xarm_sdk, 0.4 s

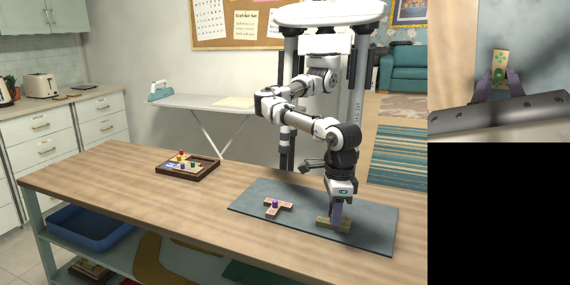R 841 77 41, -1 0 -100, -98 -20 1, 30. Base. Camera 1597 47 518, -87 -34 -34, -35 94 -5
arm.set_servo_cartesian([840.6, 77.0, 40.6, 179.6, -0.2, -78.3])
arm.set_gripper_position(229)
base.move(0.0, 0.0, 0.0)

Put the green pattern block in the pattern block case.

arm.set_servo_cartesian([840.7, 77.0, 37.8, 179.6, -0.1, -78.3])
arm.set_gripper_position(0)
base.move(-0.2, -0.1, 0.0)
